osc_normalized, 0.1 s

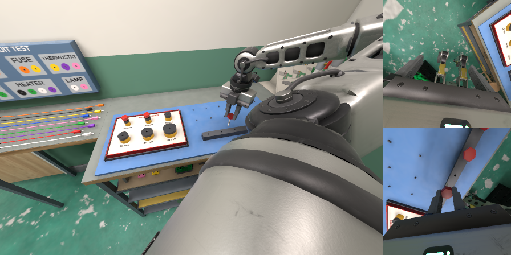R 197 -482 876, 0 0 -100, -100 6 0, 24. L 360 136 1057, 0 0 -100, 0 -100 0, 110. Base. Head -53 46. Camera 88 -64 1215, 42 -56 -72, -80 -60 0

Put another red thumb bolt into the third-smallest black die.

[0.119, 0.047, 0.009, -0.001, -0.001, 0.110, 0.99, 0.000, 0.000, 0.000, 0.000, 0.000, 0.000, -1.00, 0.000, 0.000, 0.000, 0.000, 0.000]
